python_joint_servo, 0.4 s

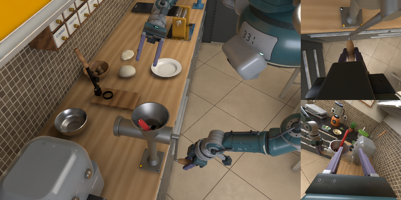R joints 107 95 -122 121 -34 20 -91, 378 -212 420, 66 68 -34, 75 -56 34, 50. L joints 54 19 -99 67 69 -37 10, 362 31 85, 16 -35 -92, -70 -70 14, 23. Torso joints 840. Camera 684 394 913, -32 -63 -71, -87 50 -5
right.servo_j([1.872, 1.663, -2.129, 2.105, -0.597, 0.348, -1.587])
right.gripper.move(0.050)
left.servo_j([0.944, 0.338, -1.729, 1.164, 1.201, -0.642, 0.178])
left.gripper.move(0.023)
torso.move(0.840)

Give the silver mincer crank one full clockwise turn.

right.servo_j([1.873, 1.661, -2.131, 2.104, -0.595, 0.346, -1.590])
left.servo_j([1.066, 0.450, -1.690, 1.234, 1.261, -0.742, 0.099])
left.gripper.move(0.021)
